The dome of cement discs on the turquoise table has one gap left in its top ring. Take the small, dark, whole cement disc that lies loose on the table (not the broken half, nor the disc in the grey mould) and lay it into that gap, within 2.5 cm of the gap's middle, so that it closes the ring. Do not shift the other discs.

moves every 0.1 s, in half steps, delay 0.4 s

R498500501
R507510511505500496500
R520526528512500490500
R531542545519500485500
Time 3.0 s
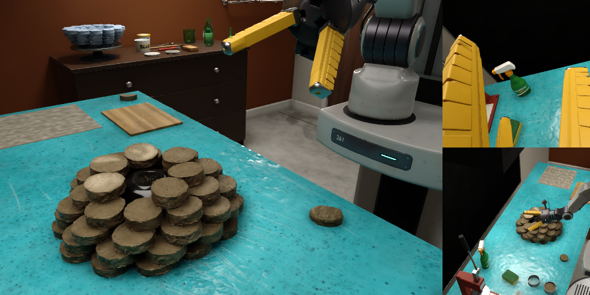C524 R515516346441525423426522564101e575448424

R538554554523500479500
R538558554527500476500
R534556547529500476500
R530554542531500477500
R530552540531500477500
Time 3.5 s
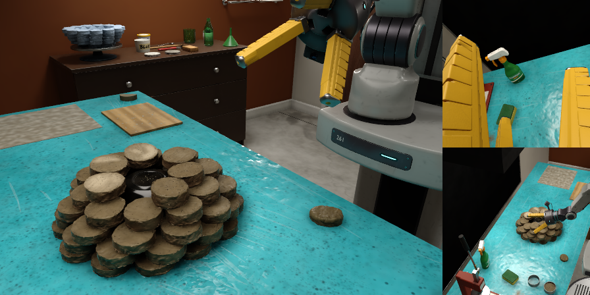C524 R522525354444540427429522567101e579446429

R530554542529500476500
R531556543529502476500
R531560543530500475500
R531562543531500477500
R530564542529500477500
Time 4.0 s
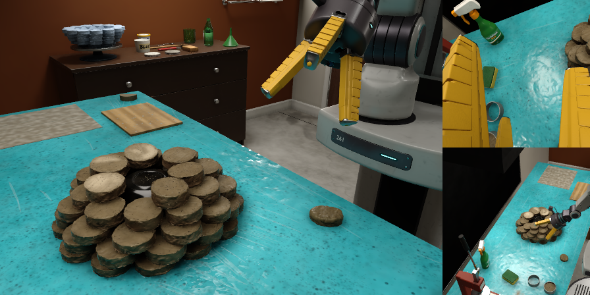C524 R530538365454566441433518572101e582445433

R530566542529502477500
R531568543529502476500
R531570543531500477500
R531574543531500477500
R531576545529500477500
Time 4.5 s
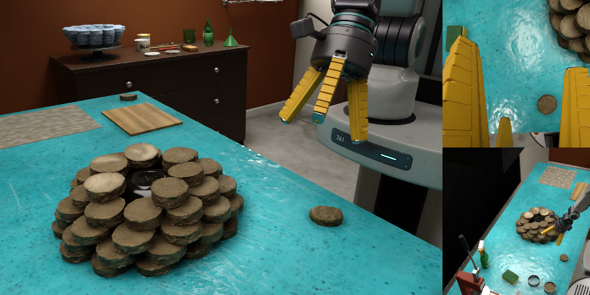C524 R539554376471588462436512576101e580446430

R531576545527500478500
R531570543526500480500
R524558535520502484500
R518544526515502488500
R511528516509500493500
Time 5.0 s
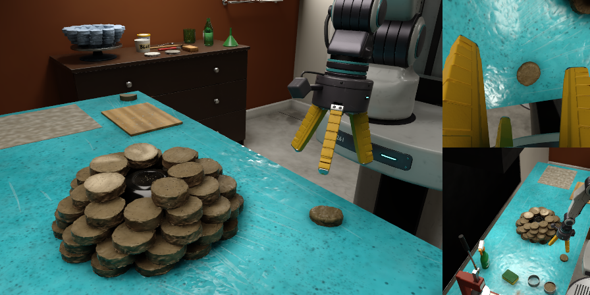C524 R548574388491599488438504579101e569451417

hold
hold
hold
hold
hold
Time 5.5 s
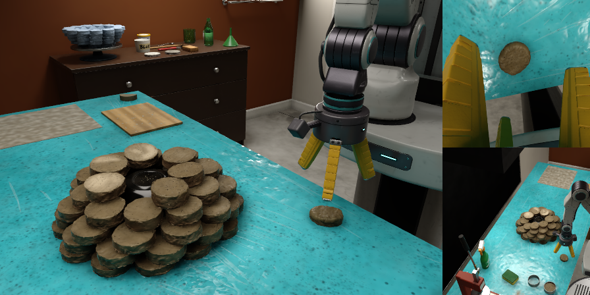C524 R553587395502600503439499579101e560461404

hold
R496500501
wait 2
R501502502500500500482
R500520500
R497540497498500501500
R496556495497498503500
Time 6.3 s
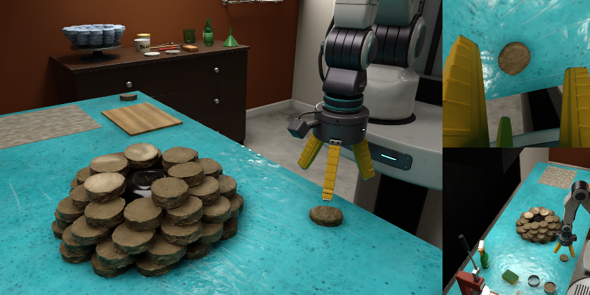C524 R553587395502600503439499579101e559461404

R498562499
R500556500497500503500
R498546501
R499532502
R498520501
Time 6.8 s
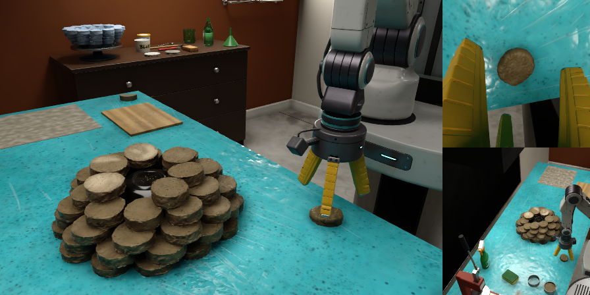C524 R553598394501600502438499579088e553471395

hold
R500504500
hold
hold
R500504500500500500490
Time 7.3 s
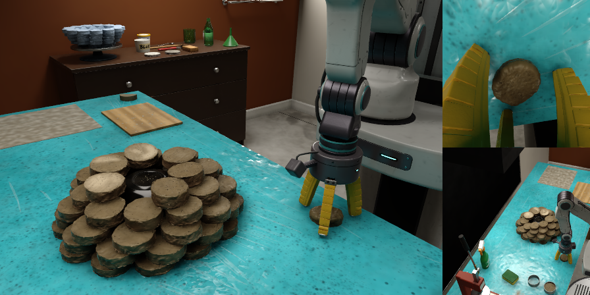C524 R553605394500600500439500579083e549478389

R500504500500500500490
R500504500500500500490
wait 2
R500504500500500500490
R498506501500500500490
R498506501500500500490
R499506502500500500474
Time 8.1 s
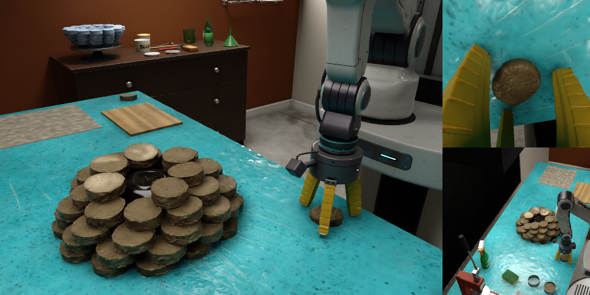C524 R553605394500600500439500579079e549478389

hold
hold
hold
hold
hold
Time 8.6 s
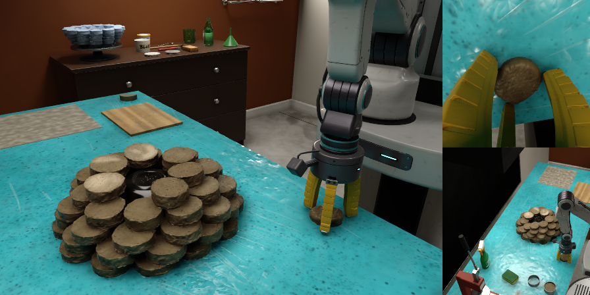C524 R553605394500600500439500579059e549478389

R498500501
hold
hold
hold
hold
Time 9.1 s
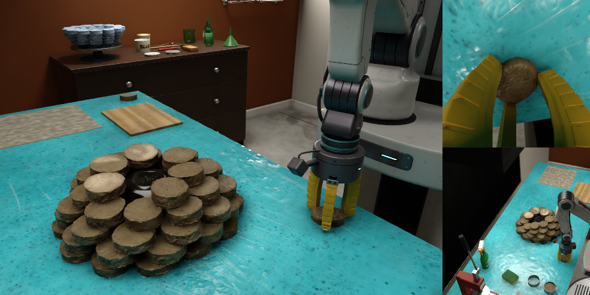C524 R553605394500600500439500579050e550478390

R499504502500500500494
R499508502
hold
hold
hold
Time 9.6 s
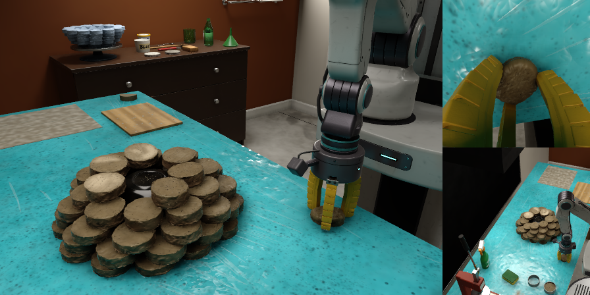C524 R553605394500600500439500579049e550478390

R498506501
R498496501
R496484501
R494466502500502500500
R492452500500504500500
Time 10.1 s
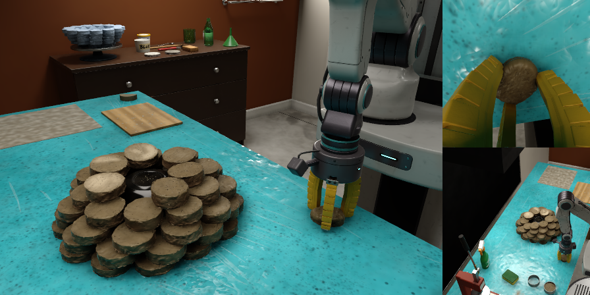C524 R553605394500600500439500579048e549478389

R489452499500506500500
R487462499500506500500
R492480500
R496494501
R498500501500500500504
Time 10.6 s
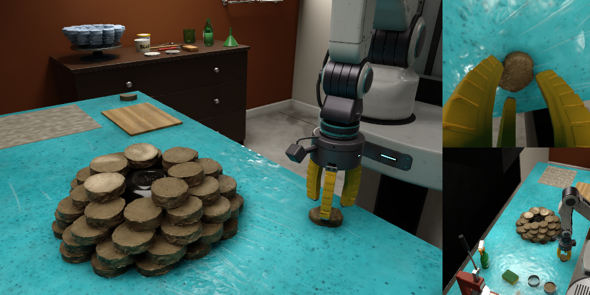C524 R552597394500600500440500580049e552471394

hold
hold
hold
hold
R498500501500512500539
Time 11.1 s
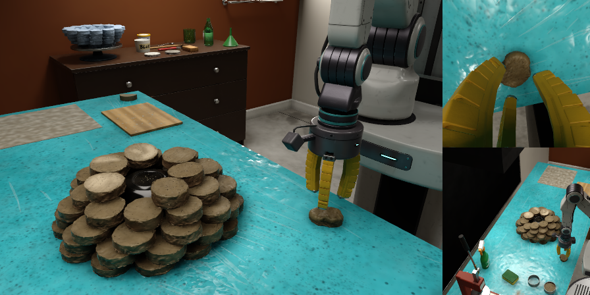C524 R551593394500600500442500582043e555466399

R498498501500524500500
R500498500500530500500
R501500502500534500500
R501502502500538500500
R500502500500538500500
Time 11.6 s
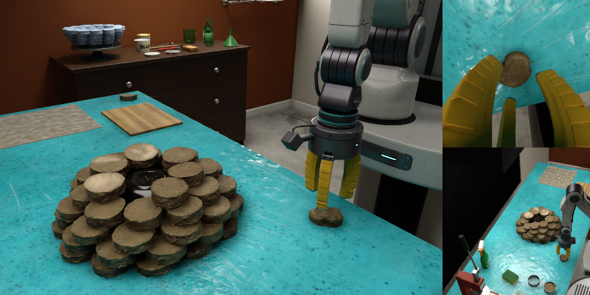C524 R551593394500600500449500586059e555466399

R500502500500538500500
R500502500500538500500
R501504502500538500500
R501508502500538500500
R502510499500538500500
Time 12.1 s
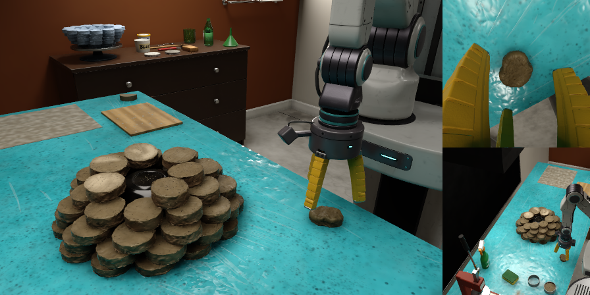C524 R551593394500600500482500598083e555466399

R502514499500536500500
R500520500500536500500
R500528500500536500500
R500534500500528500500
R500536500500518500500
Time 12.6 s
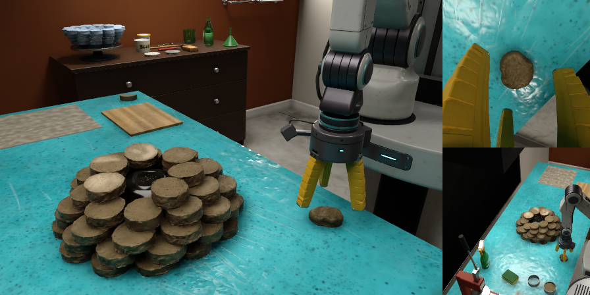C524 R552596393500600500517500598083e554468397

R501530502500510500500
R501520502
R498510501
R498502501
hold
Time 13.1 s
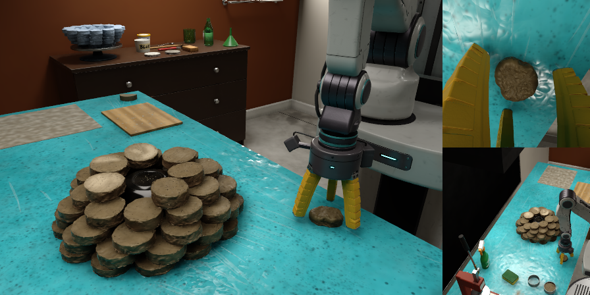C524 R552604393500600500539500592083e550475391

hold
R498500501500500500460
R498500501500500500460
R499500502500500500460
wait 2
R500500500500500500460
R498502501500500500490
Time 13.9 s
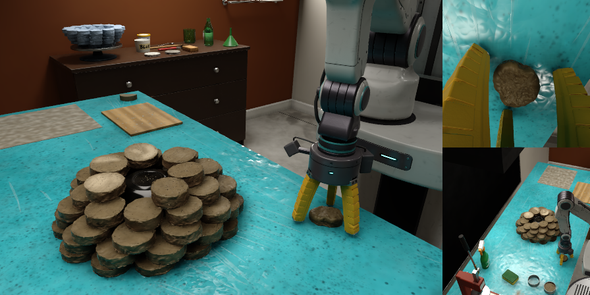C524 R552605393500600500539500592083e549478390

R498502501500500500490
R498504501500500500490
R497504503500500500490
R495504505500502500490
R497504503500502500482
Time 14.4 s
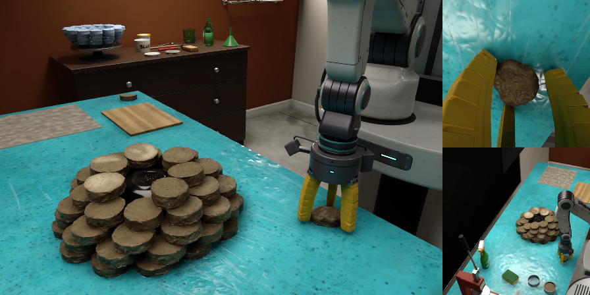C524 R552605393500600500539500592065e549478390

hold
hold
hold
R496500501
R496492501
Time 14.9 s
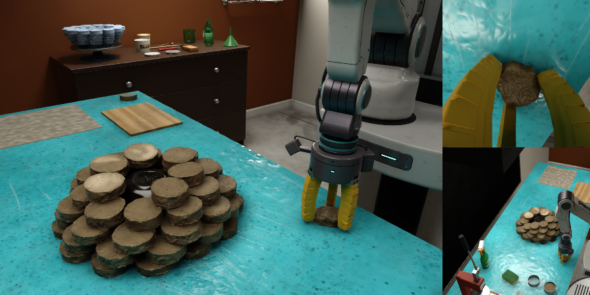C524 R552605393499600500540501592051e549478390

R496480501
R496466501
R490452501
R484442500
R472434497502498499500
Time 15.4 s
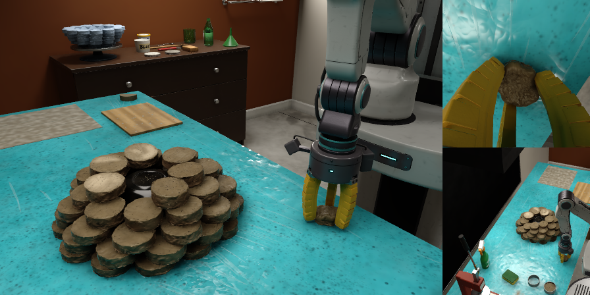C524 R552604393500600500540500592043e549477390

R459430493
R442432491500498500500
R429436491500498500500
R418444487500496500500
R411454485500494500500
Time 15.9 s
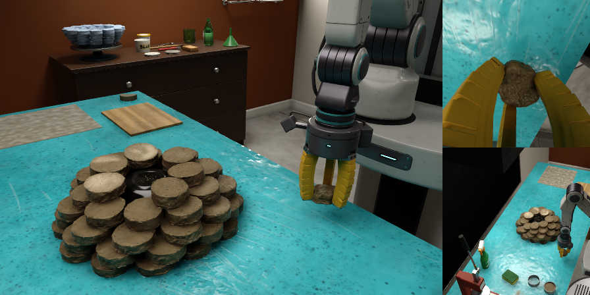C524 R548591393500600500539500592043e555464401

R407464486500494500500
R405472487500492500500
R405478485500492500500
R403484485500492500500
R403490485498490501500
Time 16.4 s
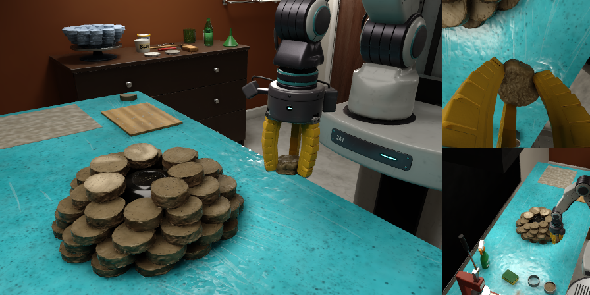C524 R529574389500600500536500593042e556458413

R400494484498490501500
R400498484498490501500
R402502483498490501500
R406506484499490502500
R411510487499490502500
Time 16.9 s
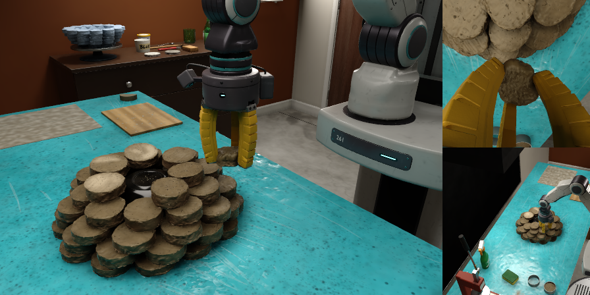C524 R500569385501600500527499596042e541467412

R422512488499492502500
R433512489
R448512492500496500500
R459512495
R479508498
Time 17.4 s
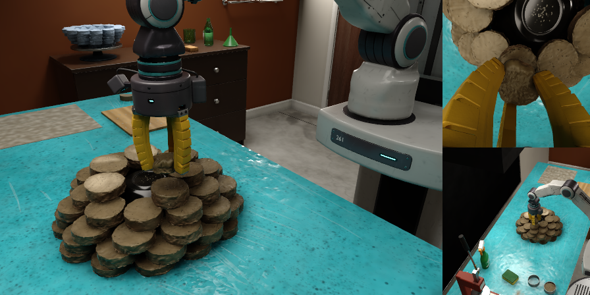C524 R475570381501600500518500598041e527484409

R494502500499500502500
hold
hold
hold
hold
